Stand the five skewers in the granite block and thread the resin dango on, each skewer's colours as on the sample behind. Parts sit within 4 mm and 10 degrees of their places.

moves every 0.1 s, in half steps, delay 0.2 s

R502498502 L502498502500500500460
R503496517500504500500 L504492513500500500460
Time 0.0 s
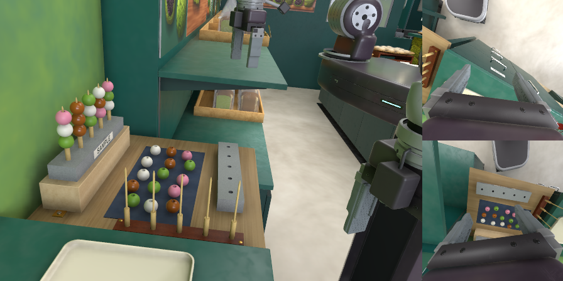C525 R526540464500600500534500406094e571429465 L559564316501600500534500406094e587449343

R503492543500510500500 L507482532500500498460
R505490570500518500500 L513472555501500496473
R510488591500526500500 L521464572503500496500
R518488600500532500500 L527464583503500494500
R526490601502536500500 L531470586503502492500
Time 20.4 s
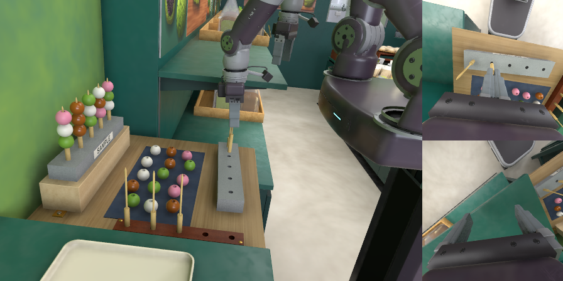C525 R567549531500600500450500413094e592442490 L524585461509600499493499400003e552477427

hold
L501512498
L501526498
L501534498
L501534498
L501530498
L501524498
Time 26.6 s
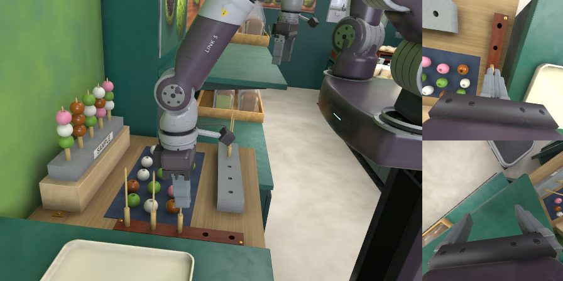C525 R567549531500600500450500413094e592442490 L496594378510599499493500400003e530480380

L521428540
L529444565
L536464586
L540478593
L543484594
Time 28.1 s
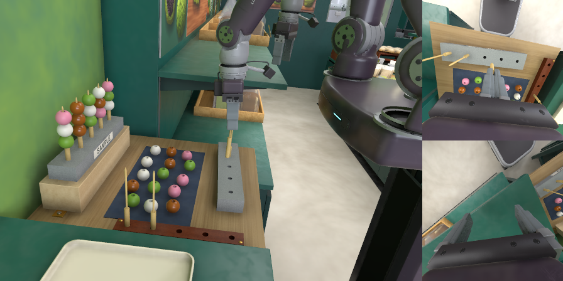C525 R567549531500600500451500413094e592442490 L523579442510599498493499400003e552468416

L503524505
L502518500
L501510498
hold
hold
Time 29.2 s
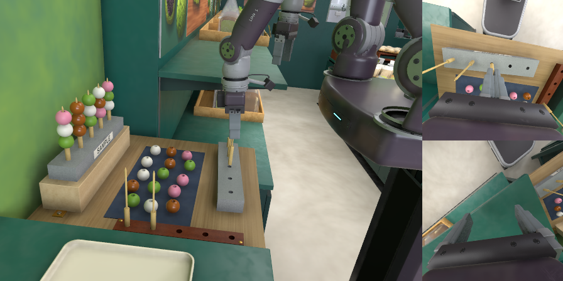C525 R567549531500600500450500413094e592442490 L524588445510599499493499400003e549474420

L501524498
L501512498
hold
hold
hold
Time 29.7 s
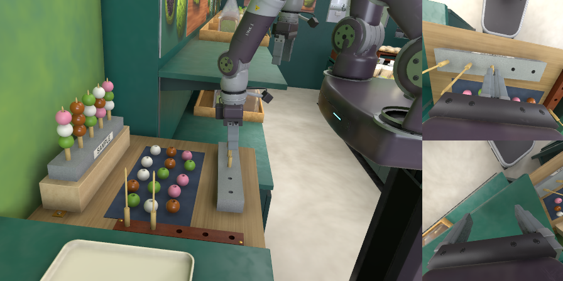C525 R567549531500600500450500413094e592442490 L524595445510599499493499400003e547480422

hold
L501500498500500500523
hold
hold
hold
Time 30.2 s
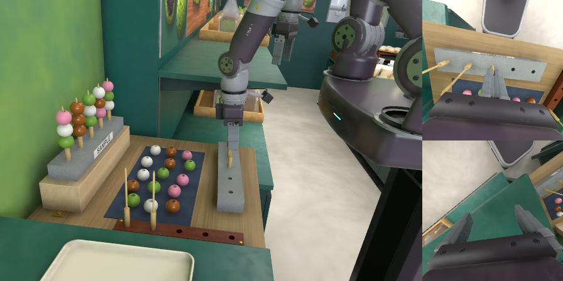C525 R567549531500600500450500413094e592442490 L524595445510599499493499400022e547480422

L498496499
L477486500
L454474499
L435464488
L425456472
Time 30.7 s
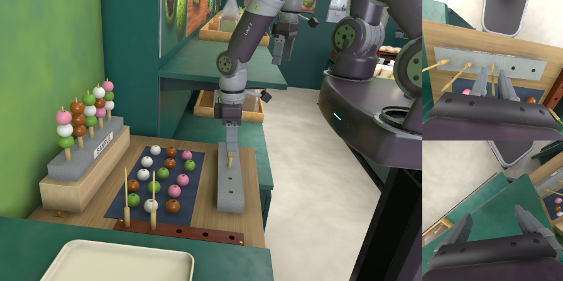C525 R567549531500600500450500413094e592442490 L520594445510599499493499400026e545480420

L425456451
L437460433
L449466420
L459472412
L467478405
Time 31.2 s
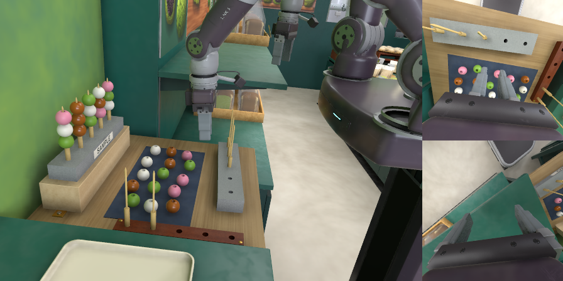C525 R567549531500600500451500413094e592442490 L503584435511599499494500400026e539477412

L475484403
L480490400
L486496398
L488504398
L493512399
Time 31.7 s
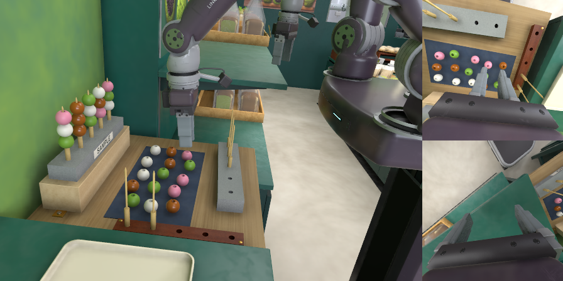C525 R567549531500600500450500413094e592442490 L493578407510599499494500400026e535473394

L495526402
L497540410
L499552432
L502558460
L504548483
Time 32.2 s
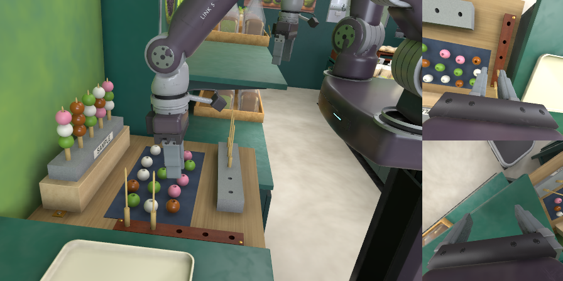C525 R567549531500600500450500413094e592442490 L491585381511599500494500400026e531478381

L503530495
L502514500
hold
hold
hold
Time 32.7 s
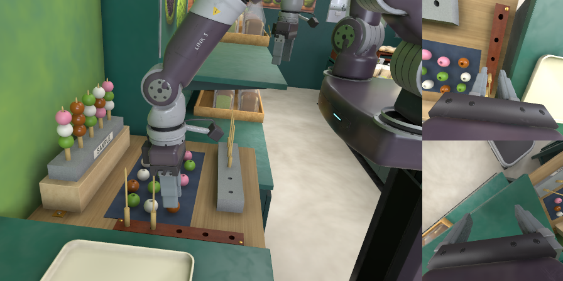C525 R567549531500600500450500413094e592442490 L491595378511599499494500400026e528483380

L480504501
L460508504
L459506502
L473502501
L487498499
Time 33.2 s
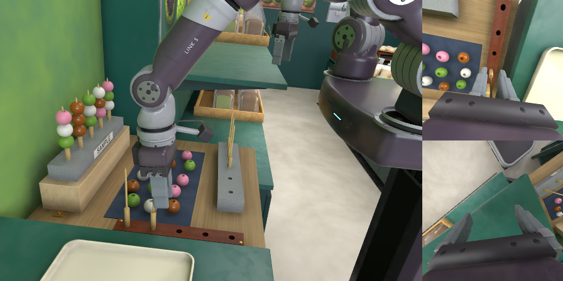C525 R567549531500600500451500413094e592442490 L484596378511599499494499400026e525488380

hold
L502498500
L502500500500500500474
hold
hold
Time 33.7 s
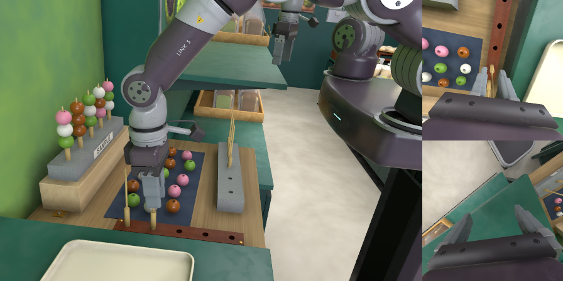C525 R567549531500600500450500413094e592442490 L483596378511599499494499400026e524489380

L502498500
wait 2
L502470500
L505440503
L517426518
L535426539
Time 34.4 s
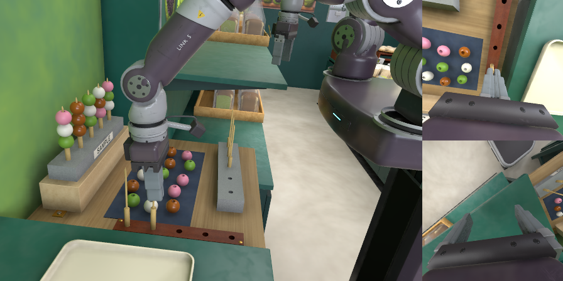C525 R567549531500600500450500413094e592442490 L482592379510599499494499400003e525487380

L552442559
L565464574
L570480581
L571486583
L573492582
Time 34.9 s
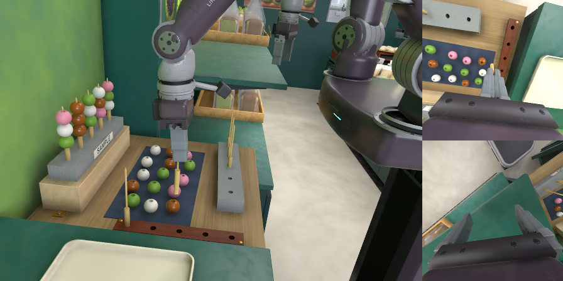C525 R567549531500600500450500413094e592442490 L496577395510599498493499400003e538470390

L573496582
L573500582
L573506582
L570514579
L561522569
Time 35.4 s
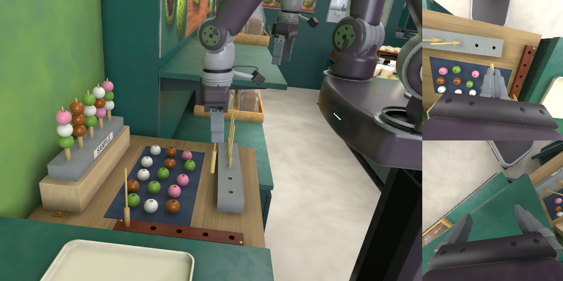C525 R567549531500600500451500413094e592442490 L515577418510599498493499400003e548464402

L541526545
L518528520
L505526505
L502520500
L501510498
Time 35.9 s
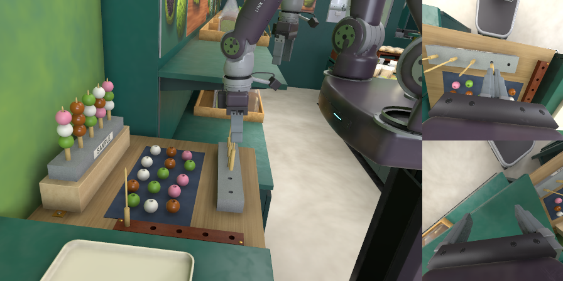C525 R567549531500600500450500413094e592442490 L524584429511599499493499400003e550468410

hold
hold
L503512497
L501528498
L500534498
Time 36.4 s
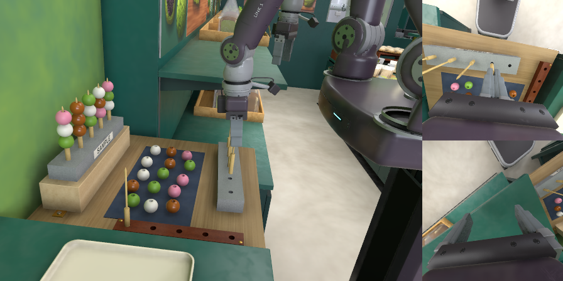C525 R567549531500600500450500413094e592442490 L524585429510599499493499400003e549469410

L501534498
L501532498
L501524498
L501512498
hold
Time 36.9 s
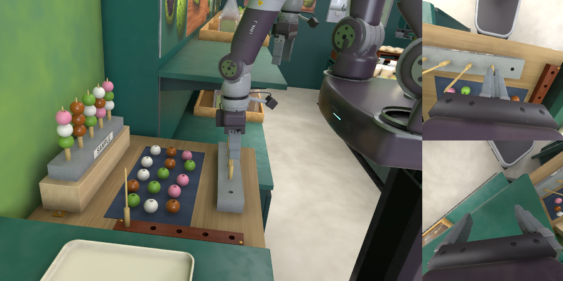C525 R567549531500600500450500413094e592442490 L524595429511599499493499400003e545475412

hold
L502500500500500500523
hold
hold
L501498498
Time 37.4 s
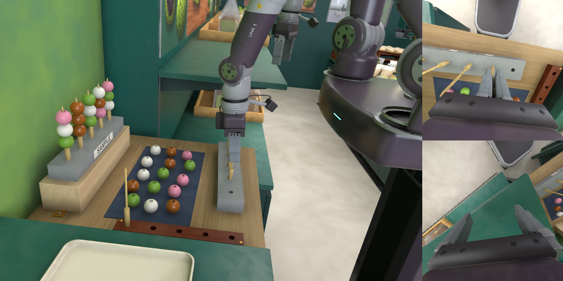C525 R567549531500600500450500413094e592442490 L524596429511599499493499400026e545477413

L489492497
L467480498
L444470492
L427462480
L422458462
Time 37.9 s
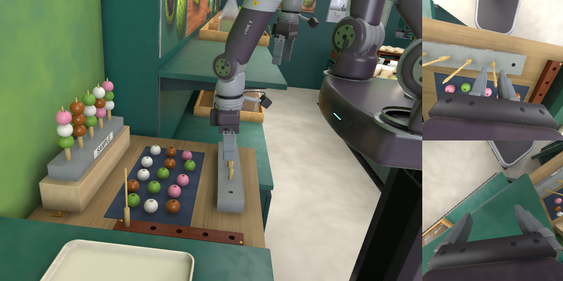C525 R567549531500600500450500413094e592442490 L517592428511599499493499400026e543476411

L426462445
L431468433
L437472425
L442476418
L445482415
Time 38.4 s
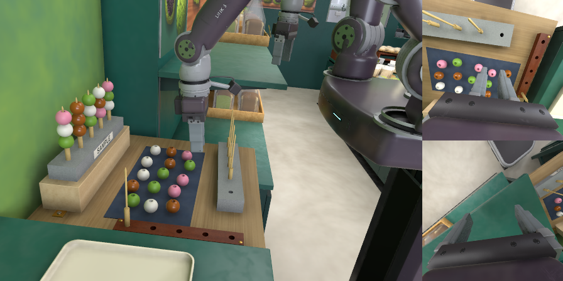C525 R567549531500600500450500413094e592442490 L498583416511599499494500400026e537475402

L449490414
L452498411
L454510411
L457524414
L467542428
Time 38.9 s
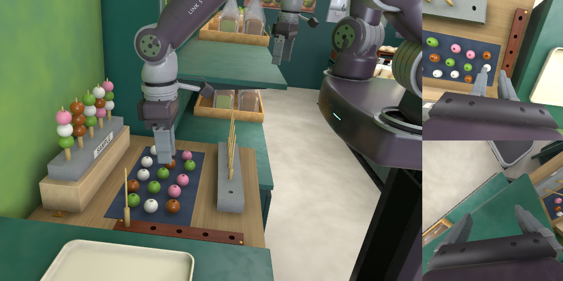C525 R567549531500600500450500413094e592442490 L483581390511599499494500400026e529479386

L480556454
L492556475
L500540492
L502522500
L502508501500500502500
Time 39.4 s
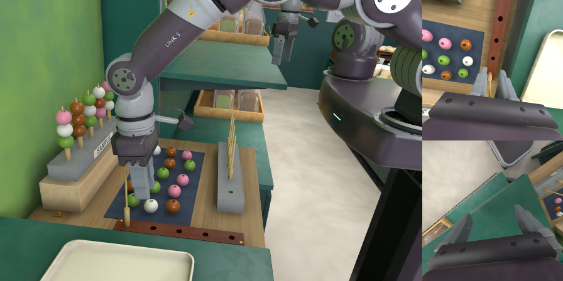C525 R567549531500600500450500413094e592442490 L477593378512599499494500400026e523490380

hold
hold
hold
L480504501
L459508502
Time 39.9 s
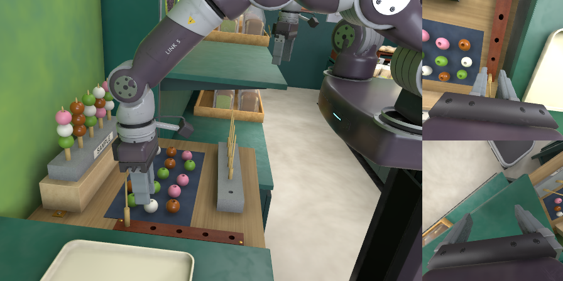C525 R567549531500600500451500413094e592442490 L477595379511599499494500400026e523492380

L461506502
L473502501
L487498499
hold
hold
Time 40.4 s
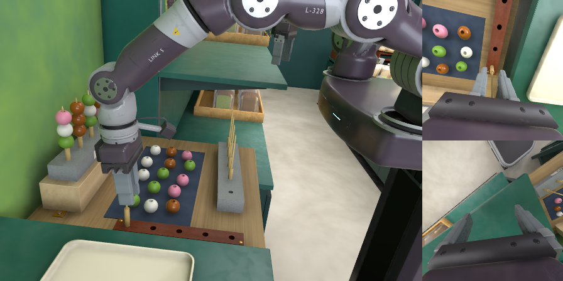C525 R567549531500600500451500413094e592442490 L469596379511599499494500400026e519499381

L502500500500500502474
hold
hold
hold
hold
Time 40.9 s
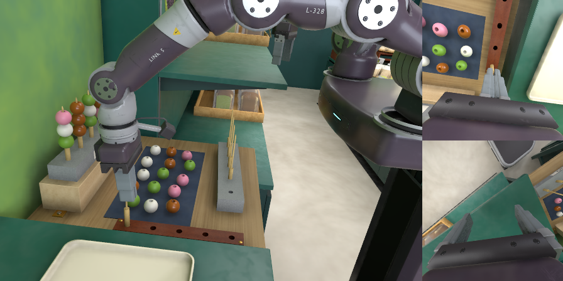C525 R567549531500600500451500413094e592442490 L469596379510599499494500400003e520499381

hold
Re500502500 L502470500e500476500
Re500504500 L504440501e502444501
L524426512e517426508
L548426525e533418516
L570442540500500498500e541420524
Re499500502 L585464550e542426528
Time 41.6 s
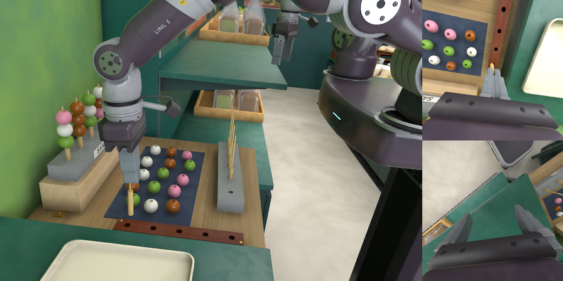C525 R567549531500600500450500413094e592442489 L472584381509600499494500400003e521488381

L593480555
L594486554
L594490554
L594494554
L596500554
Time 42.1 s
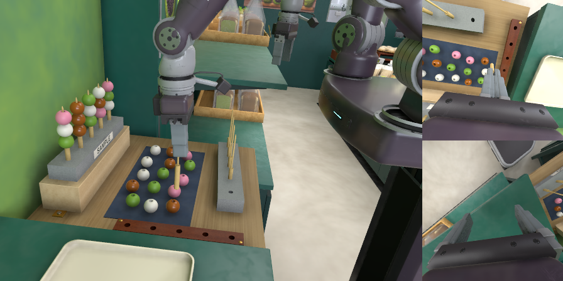C525 R567549531500600500450500413094e592442490 L495576395510600498494499400003e534469389

L594506554
L590514551
L580522546
L553528530
L524528512
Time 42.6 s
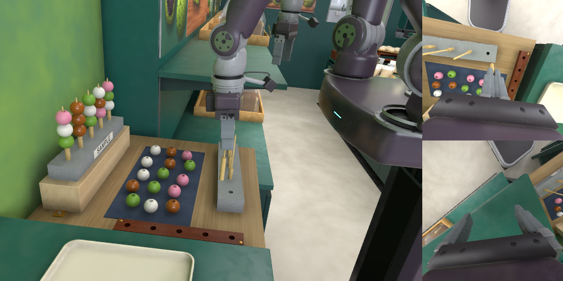C525 R567549531500600500451500413094e592442490 L521579411510600498493499400003e546461400

L507524502
L502520500
L501512498
L501502498500500502500
hold
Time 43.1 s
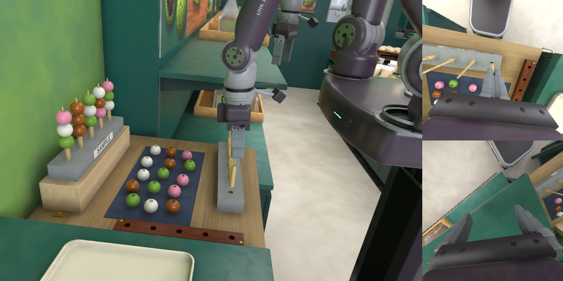C525 R567549531500600500450500413094e592442490 L524585413511599499493500400003e544464403

hold
L502512500
L501528498
L500534498
L500534498
